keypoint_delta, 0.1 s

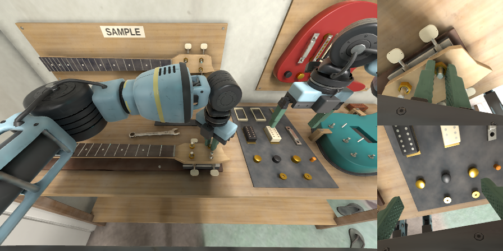R 311 280 277, 0 100 0, 100 0 -1, 110. L 75 370 265, 0 100 1, 69 0 -73, 16. Base. Camera 1296, 0 72 69, 100 0 0

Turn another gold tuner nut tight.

R500500500504500500495500500 L500500499502500483498500517 B500500500
